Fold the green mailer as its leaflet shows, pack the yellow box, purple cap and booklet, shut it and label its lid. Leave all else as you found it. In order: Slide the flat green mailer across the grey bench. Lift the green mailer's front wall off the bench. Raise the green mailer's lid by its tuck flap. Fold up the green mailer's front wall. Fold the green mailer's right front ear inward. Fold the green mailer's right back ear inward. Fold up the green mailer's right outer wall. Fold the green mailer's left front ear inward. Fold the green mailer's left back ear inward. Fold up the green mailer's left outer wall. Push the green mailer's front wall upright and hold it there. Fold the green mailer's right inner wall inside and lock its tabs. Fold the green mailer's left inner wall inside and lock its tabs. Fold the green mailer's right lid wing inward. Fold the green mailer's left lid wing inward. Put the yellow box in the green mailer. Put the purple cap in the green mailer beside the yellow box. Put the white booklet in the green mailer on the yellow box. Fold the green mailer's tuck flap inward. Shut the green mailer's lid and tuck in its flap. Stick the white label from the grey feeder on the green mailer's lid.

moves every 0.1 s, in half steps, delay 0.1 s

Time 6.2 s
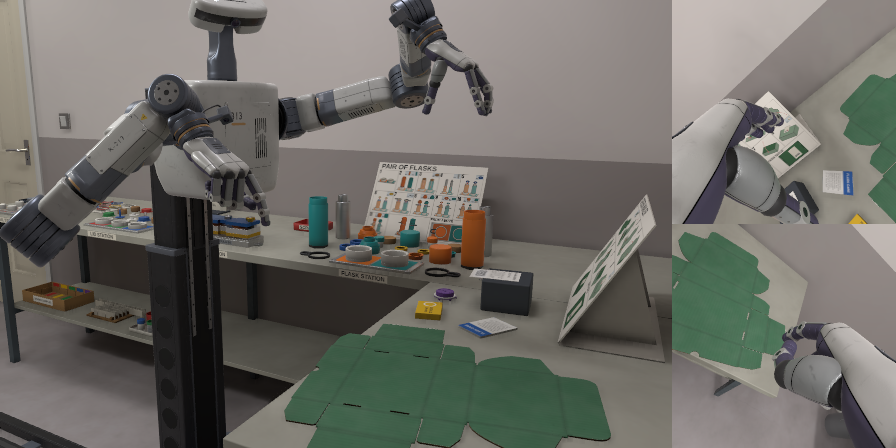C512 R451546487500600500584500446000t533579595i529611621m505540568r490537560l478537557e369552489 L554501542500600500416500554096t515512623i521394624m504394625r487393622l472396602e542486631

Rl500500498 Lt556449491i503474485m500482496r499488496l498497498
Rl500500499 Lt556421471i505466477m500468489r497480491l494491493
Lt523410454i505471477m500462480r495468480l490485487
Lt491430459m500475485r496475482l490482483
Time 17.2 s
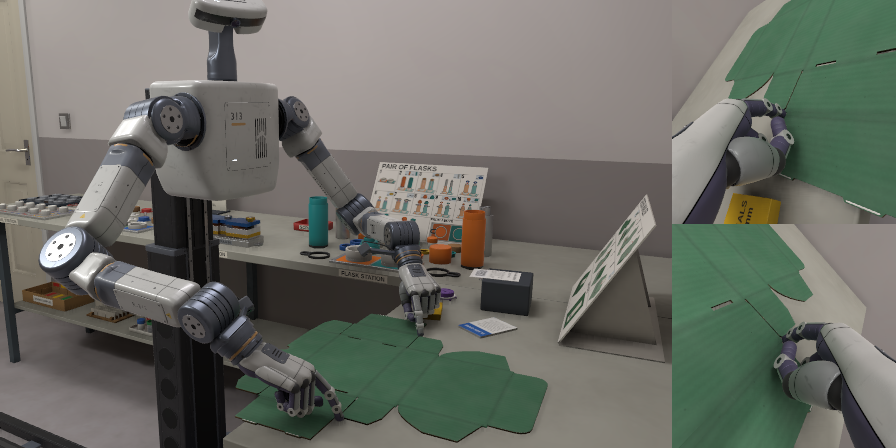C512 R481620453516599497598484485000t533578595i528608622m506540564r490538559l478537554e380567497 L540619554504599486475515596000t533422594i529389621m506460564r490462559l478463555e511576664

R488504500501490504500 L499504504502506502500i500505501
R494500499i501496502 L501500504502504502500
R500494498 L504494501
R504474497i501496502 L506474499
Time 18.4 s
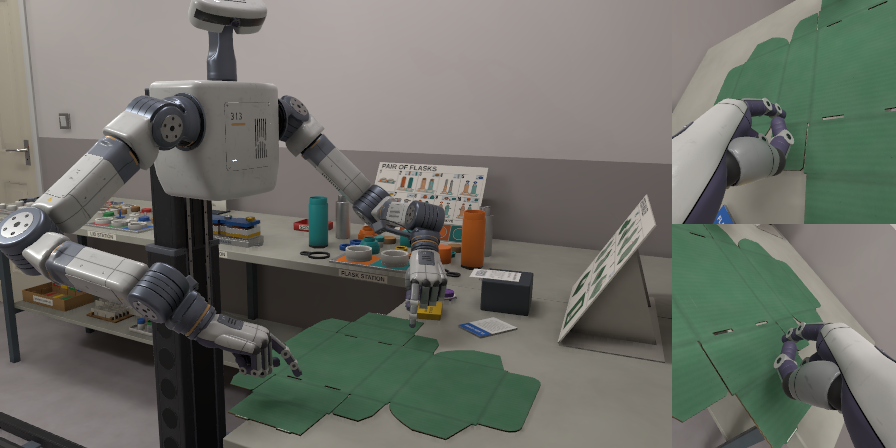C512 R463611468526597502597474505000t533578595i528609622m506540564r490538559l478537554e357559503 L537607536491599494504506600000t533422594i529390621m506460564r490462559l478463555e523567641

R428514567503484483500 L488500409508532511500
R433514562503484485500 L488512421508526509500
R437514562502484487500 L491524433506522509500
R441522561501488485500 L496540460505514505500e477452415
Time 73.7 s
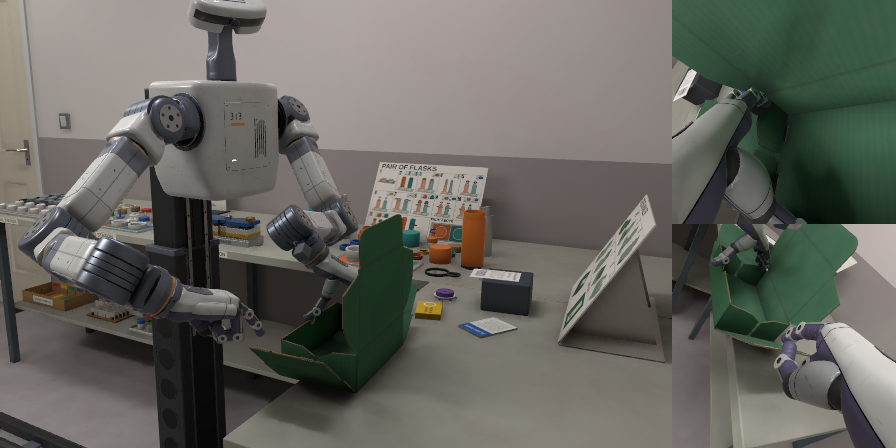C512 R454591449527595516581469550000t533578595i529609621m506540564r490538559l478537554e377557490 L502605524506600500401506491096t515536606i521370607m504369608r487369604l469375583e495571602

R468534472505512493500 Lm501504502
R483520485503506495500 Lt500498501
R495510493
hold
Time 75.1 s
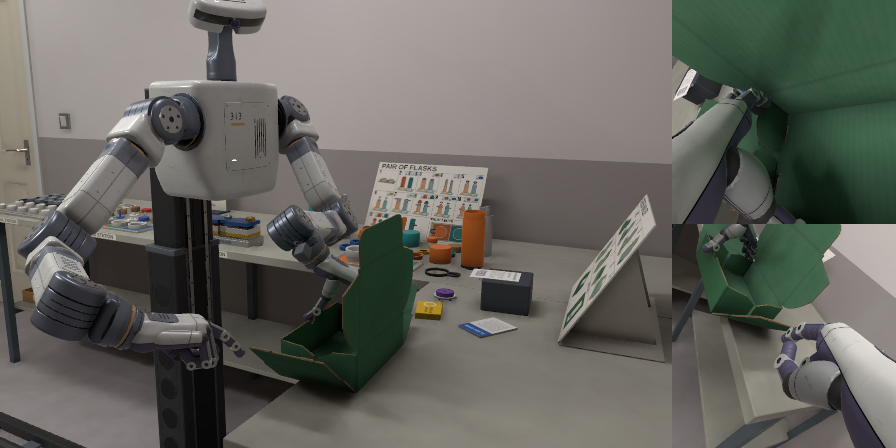C512 R448597444534593517582462543000t533578595i529609621m506540564r490538559l478537554e375559492 L502605524506600500401506491096t515537606i521370607m504370608r487369604l469375583e495571602

Rt500490511i498500501m500499507r500499502l500500501
Rt496465527i495499502m500504531r500496518l501497508
Rt490437531i494497502m499526554r498513549l501501533
Rt486423519i494496502m498559553r497550561l497529552
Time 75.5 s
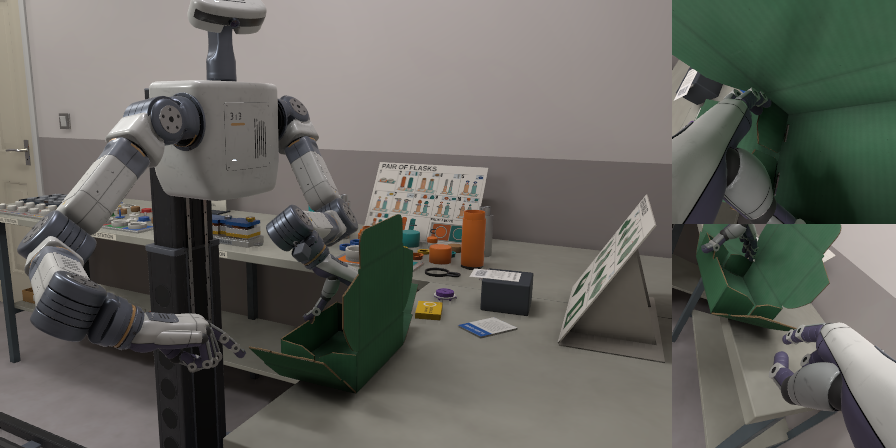C512 R448597444534593517582462543000t531560613i526610623m506539582r491534569l479535559e375559492 L502605524507600500401507491096t515537606i521370607m504369608r487369604l469375583e494571602

Rt486441504m499556532r497567544l492560543 Lm500504503
Rt490465496m500538509r499558516l492561519
Rm500520499l498543496
Rr500512498l501516495 Lt500497502m500504502
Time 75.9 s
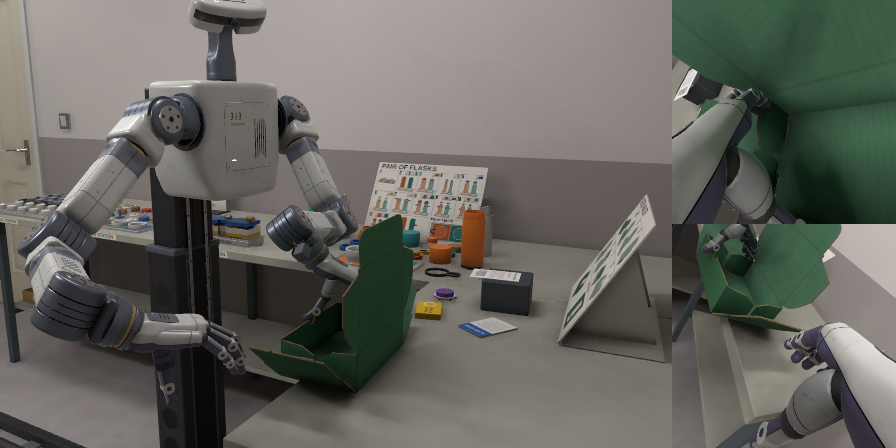C512 R448597444534593517582462543096t516491624i521606624m504598626r488600623l472591608e375559492 L502605524507600500401507491096t515537606i521370607m504369609r487369604l469375583e494571602

Rl501507497
Rm500502500l500504498
R500506498t500507501i500492501m500490500r500492500l500495503
R491516494t500511501i500488501m500487500r500488500l500491504
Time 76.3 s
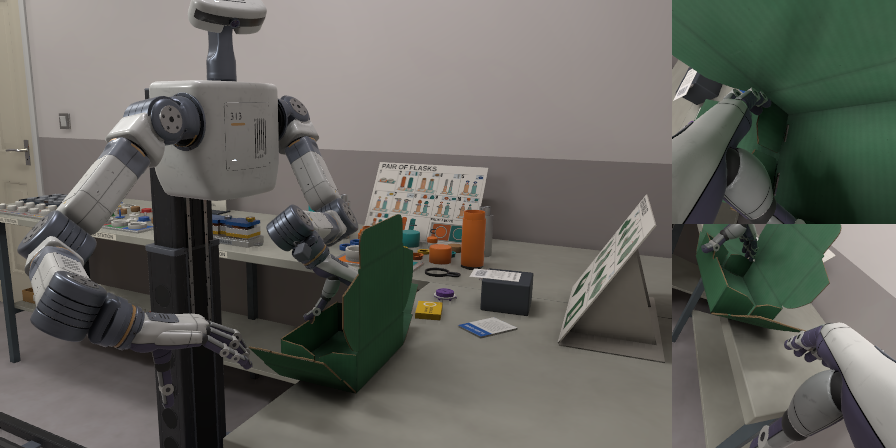C512 R448597444534593517582462543096t515488623i521606624m504606625r488606622l472603603e375559492 L502605524506600500401506491096t515537606i521370607m504370608r487369604l469375583e495571602

R493528497500498500500t500515501i500486501m500487500r500488500l500491504
R526532517500496500500t500512500i500488500m500487500r500489500l500493503
R558534537500494502500t500512500i500488500m500488500r500488500l500489502 Lt501497502
R575534550500494502500t500513500i500489500m500488500r500488500
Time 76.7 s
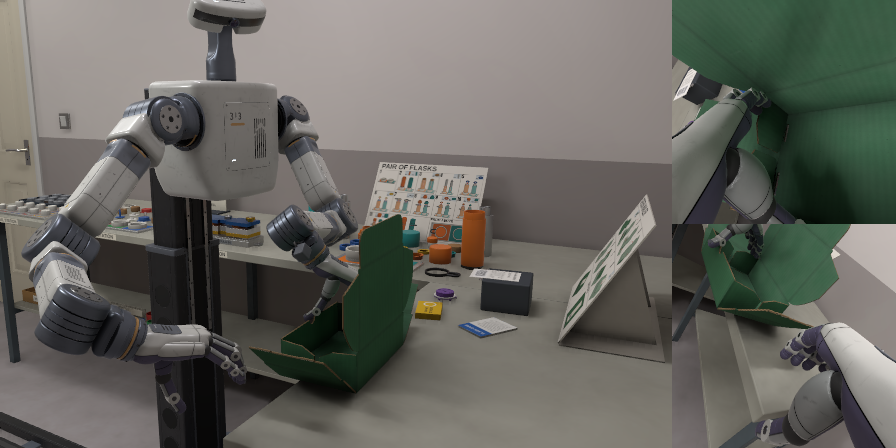C512 R450602446533593518581462544070t515504624i521589626m504589625r488591622l472592608e376561493 L502605524506600500401506491096t515537606i521370607m504369608r487369604l469375583e495571602

R574528553500494500500t500507500i500493500r500493500l500491501
R565516550500494500500t501513499i500495500m500497500r500494500l500496500
R552498545500490500500t500503500i500495500m500496500r500495500l500496500
R543476542500482500500t500503500
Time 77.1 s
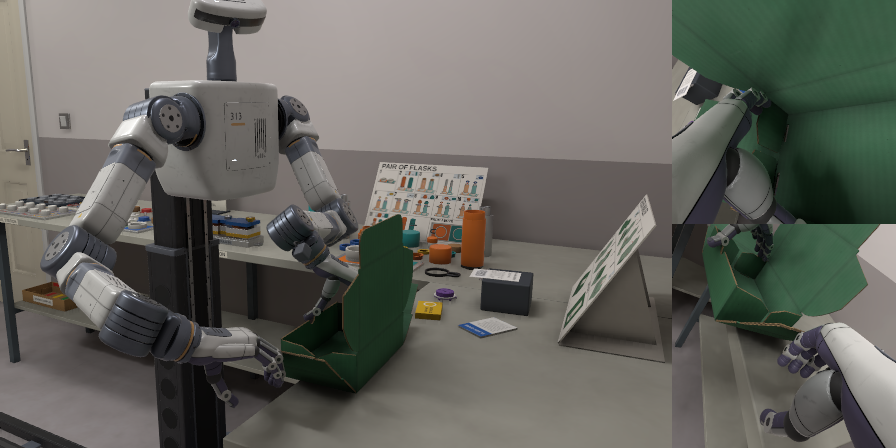C512 R464607457532593519579463548048t515517624i521579625m504580625r488581622l472581609e382566496 L502605524506600500401506491096t515537605i521370607m504370608r487369604l469375583e495571602

R541460541500474500500t500510498i500492499m500495499
R541458543502470500500t502525494i499486497m500492498r500499500
R542464549502470500500t500498500i500501500m500500501
R545472552500468500500
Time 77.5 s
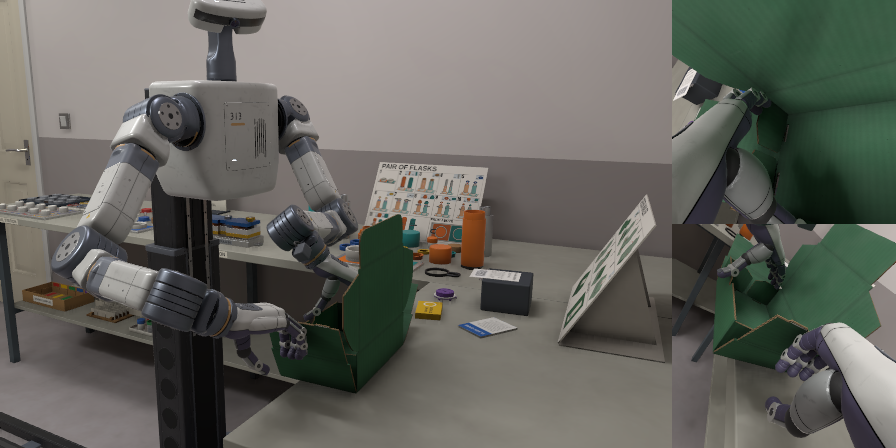C512 R472599467528593525569463562023t516532621i521568624m504573624r488577622l472579609e388566494 L502605524506600500401506491096t515537605i521370607m504369608r487369604l469375583e495571602

R543480553496470503500m500505502
R538484546490474510500m500503500
R532490536481478516500
R529494533477480517500m500502500 Lm500504503
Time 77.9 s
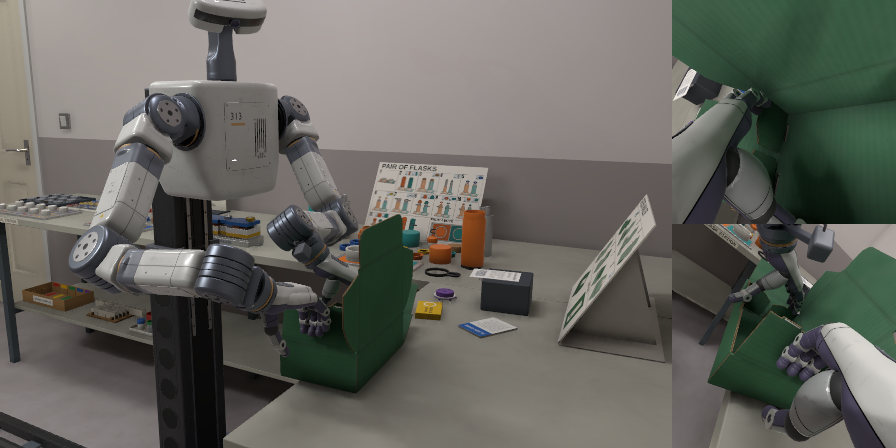C512 R480594477518595524556470577043t515517624i521576625m504575625r488577622l472579609e396565493 L502605524506600500401506491096t515537605i521370607m504370608r487369604l469375583e495571602

R527502531475480517500
R524510530475482515500m500504501
R519516525478484513500m500505500 Lt500497502
R514522520484490509500i500504501m500504501
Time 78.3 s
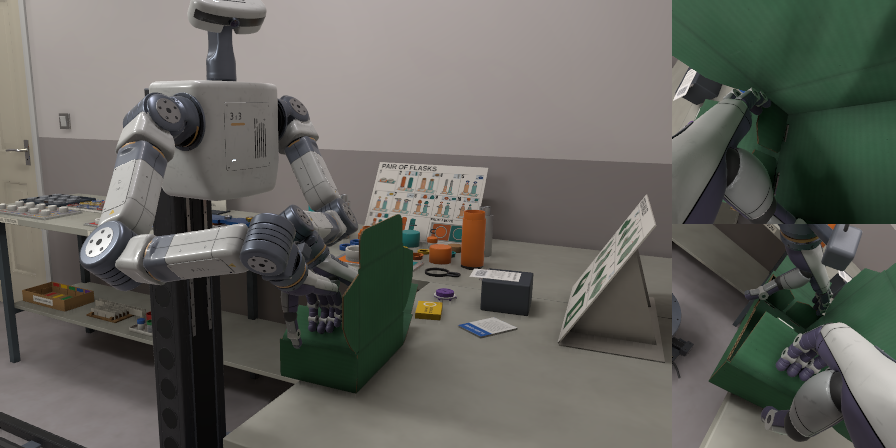C512 R484595483505600508547491588042t515517624i521573625m504575625r488577622l472579609e402563490 L502605524506600500401506491096t515537606i521370607m504369608r487369604l469375583e495571602

R511528516489496506500m500504501
R511532514493498504500i500506501m500504501
R508536511496500503500i500505500
R505540507i500504500
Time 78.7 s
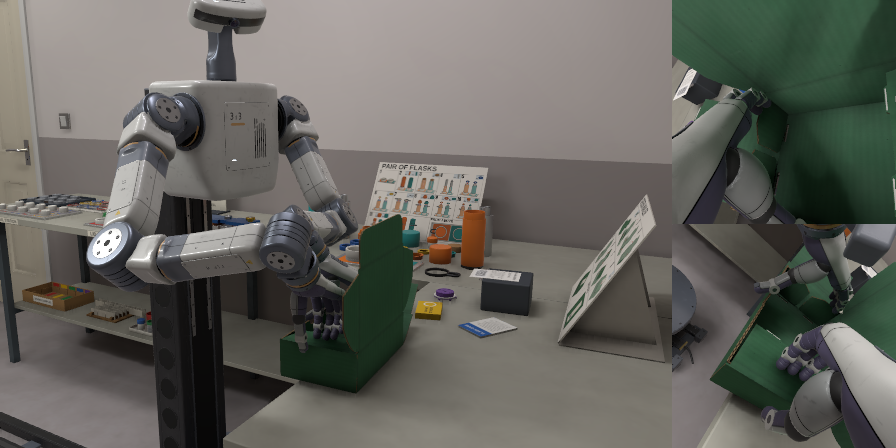C512 R486599486501600500544500590045t515517624i521576626m504579626r488577622l472579609e404564491 L502605524506600500401506491096t515537605i521370607m504369608r487369604l469375583e495571602

R502544502i500501500m500500501
R499546496i500498500
R498546492 Lt500498502m500505503
R498540490m500497500 Lm500505504
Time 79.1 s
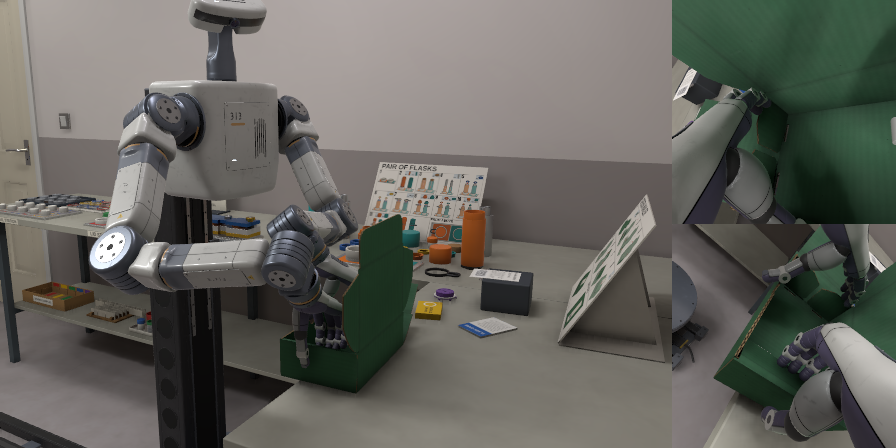C512 R486607487501600500544500590047t515517624i521578626m504580626r488577622l472579609e405566493 L502605524506600500401506491096t515537605i521370607m504369608r487369604l469375583e495571602

R496532489i500497500
R496524489m500497499
R498514492
R501508496m500498499
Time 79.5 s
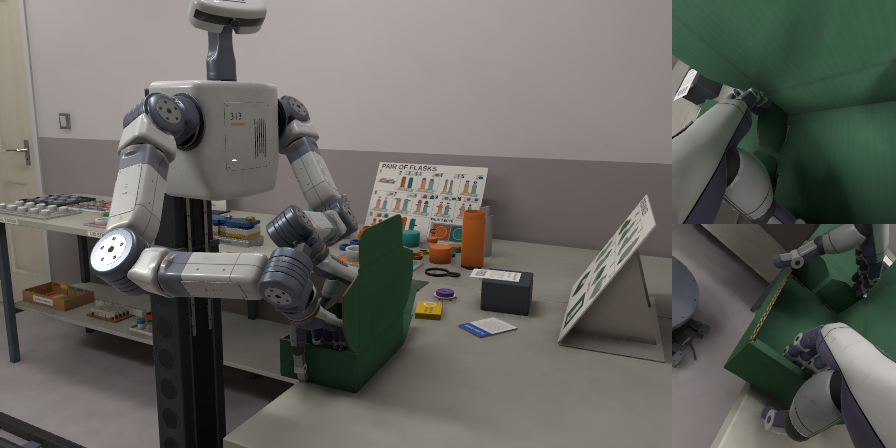C512 R485612485500600500545500589045t515517624i521577626m504577626r488577622l472579609e404567494 L502605524507600500401507491096t515536606i521370607m504370608r487369604l469375583e495571602

Rm500498499 Lm500505503
Ri500497499
hold
Rt500505500i500499500m500500501r500495500l500495500
Ri500500501
R501502496r500495500
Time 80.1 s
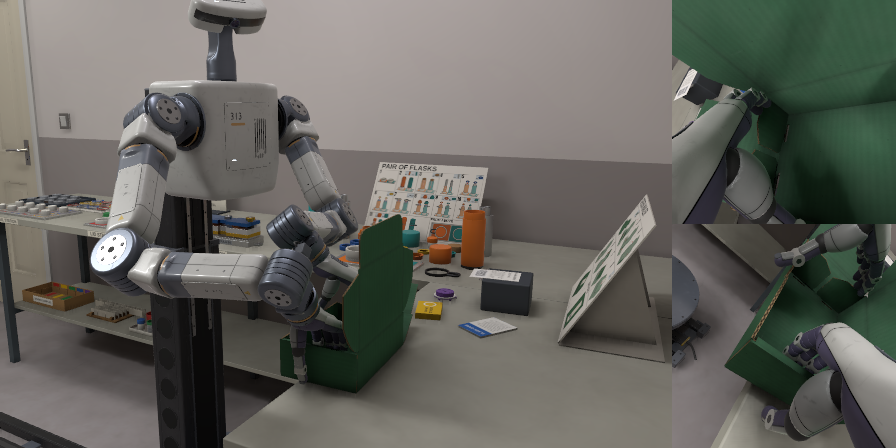C512 R485613485501600500545500590043t515519624i521577625m504577625r488576622l472577609e404567494 L503605524507600500401507491096t515536606i521370607m504370608r487369604l469375583e495571602

Rt500504500r500500499l500495500
Ri500500499l500495500
Rt500503500l500495500
Rt500503500l501495500
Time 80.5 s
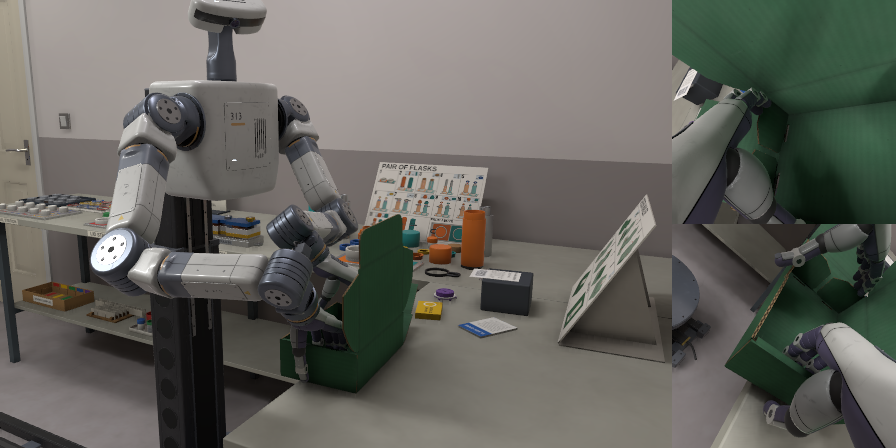C512 R485613485500600500544500590039t515523624i521578626m504578626r488576621l472571609e404567494 L503605524507600500401507491096t515536606i521370607m504370608r487369604l469375583e495571602

Rt500503500m500500499r500500501l501500500 Lt500498502m500504502
Rt500503500
Rt500503500
Rt499503500
Rr500500499 Lm499504503
Rt500504499i500497500m500498500r500498499l500504500 Lt500498501
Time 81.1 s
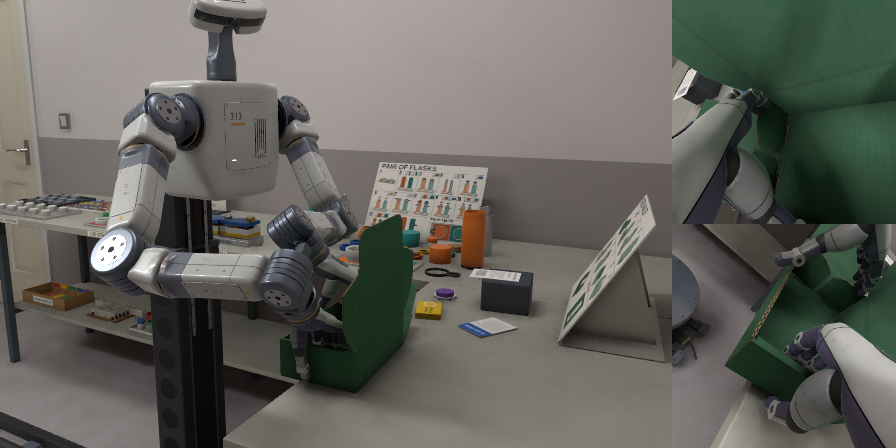C512 R485613485500600500544500590035t515528624i521578625m504578625r487577622l473572609e404567494 L503605524506600500401506491096t515536606i521370607m504370608r487369604l469375583e495571602

Rt502517495i500490499m500495499r500497499
Rt504530487i499482497m500490498r500495499
Rt504534483i499478495m500488497r500494499l500499500
Rt504528485r500495499
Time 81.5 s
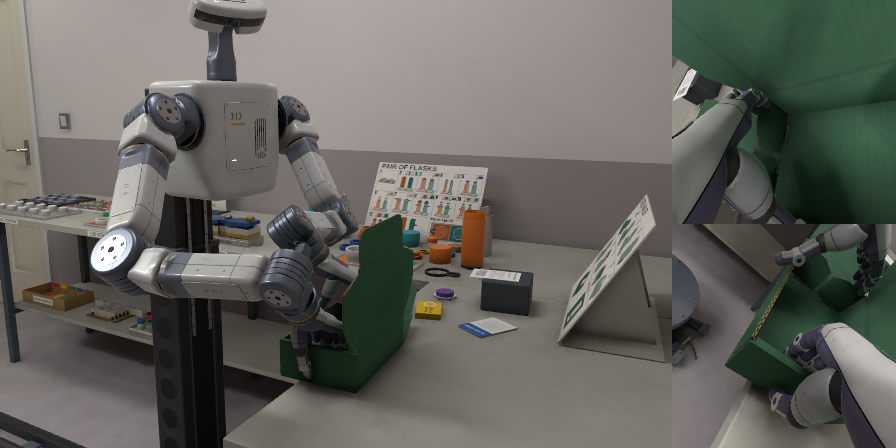C512 R485613485500600500545500590021t516539621i521575625m504575625r487575621l473575609e404567494 L503605524506600500401506491096t515537606i521370607m504369608r487369604l469375583e495571602

Rt504529485i500478494m500488497r500495499 Lm500505503
Ri500478494r501495500l500498500
Rt504528485m500491498r500496500 Lt501498502
R504498501t504527485i499483495m501493499r500497500l500498500
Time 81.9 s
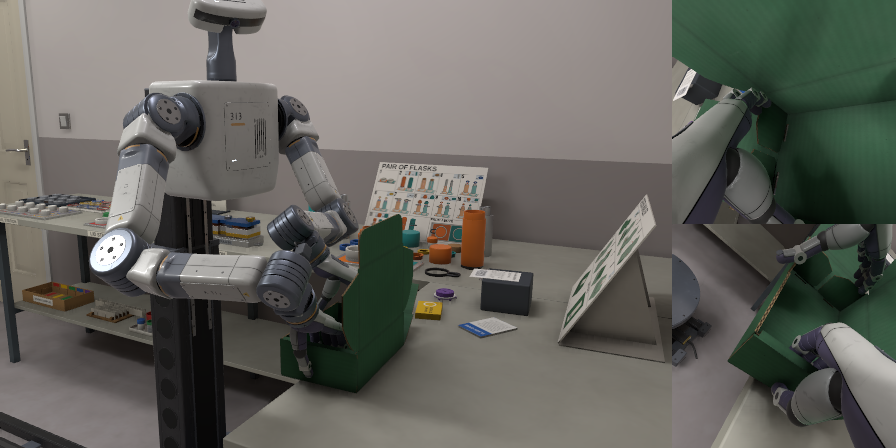C512 R485613484500600500545500589005t516546619i521565623m504566623r488569621l473573609e404567494 L503605524506600500401506491096t513536606i521370607m503369608r487369604l469375583e495571602

Rt504525486i499485496m501494500r500497500 Lt503498502
R502496502i499484495m500494499r500497500l500498500
Rt504526485i499483494m500493498r500497500l500498500 Lt503498501
R502498500t504527484i499482493m500492497r500496499 Lt504498501m501505504
